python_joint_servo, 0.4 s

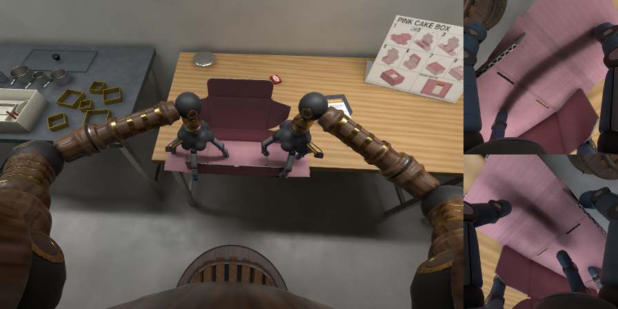R joints 60 51 -97 114 57 -93 -36, 563 -172 42, 0 14 -99, 0 99 14, 107, tips 0 -72 179, 87 0 179, 0 55 179, -93 -1 179. L joints 51 58 -102 111 56 -91 -29, 568 159 17, 0 0 -100, 2 100 0, 195, tips 0 110 179, 111 0 179, 0 -111 179, -109 0 179. Torso joints 362. Base. Camera 99 3 810, 51 2 -86, 5 -100 0
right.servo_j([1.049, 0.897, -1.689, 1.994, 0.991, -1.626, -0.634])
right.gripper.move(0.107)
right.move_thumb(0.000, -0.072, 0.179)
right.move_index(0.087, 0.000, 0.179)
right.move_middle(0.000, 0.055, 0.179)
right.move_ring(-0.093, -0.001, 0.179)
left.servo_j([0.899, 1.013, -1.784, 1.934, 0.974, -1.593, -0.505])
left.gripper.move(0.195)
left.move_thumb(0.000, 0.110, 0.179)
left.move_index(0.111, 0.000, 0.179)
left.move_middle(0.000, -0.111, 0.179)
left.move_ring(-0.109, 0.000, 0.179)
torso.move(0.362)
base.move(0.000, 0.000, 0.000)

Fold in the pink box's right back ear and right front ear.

right.servo_j([1.069, 0.882, -1.678, 1.987, 1.019, -1.601, -0.665])
right.gripper.move(0.077)
right.move_thumb(0.000, -0.057, 0.179)
right.move_middle(0.000, 0.040, 0.179)
right.move_ring(-0.092, 0.000, 0.179)
left.servo_j([0.870, 1.009, -1.801, 1.905, 0.946, -1.602, -0.482])
left.gripper.move(0.186)
left.move_thumb(0.000, 0.096, 0.184)
left.move_index(0.109, 0.000, 0.180)
left.move_middle(-0.010, -0.087, 0.185)
left.move_ring(-0.109, -0.001, 0.179)
torso.move(0.360)
base.move(0.000, 0.000, -0.001)
